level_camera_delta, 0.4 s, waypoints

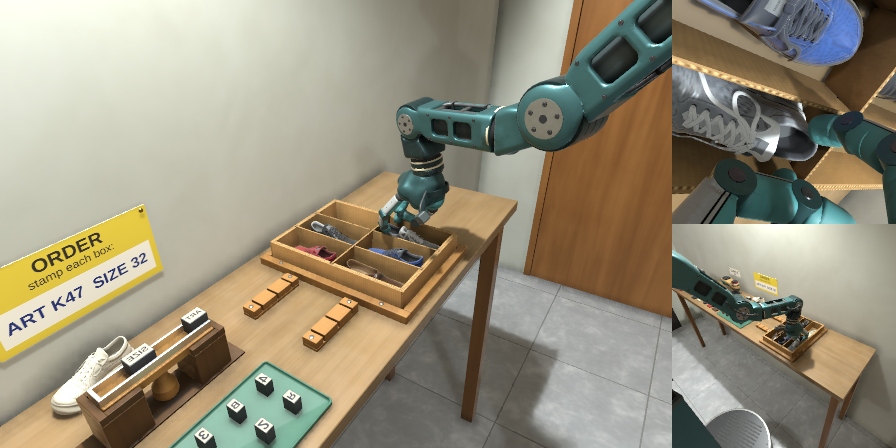R 106 481 824, -35 89 28, -72 -45 54, 38, tips 0 30 107, 23 13 153, -22 13 152. Base. Camera 1356, -3 49 87, 100 6 0

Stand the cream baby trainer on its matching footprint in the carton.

R500472499500493498499t500499500i499500500m501500500 B500500500
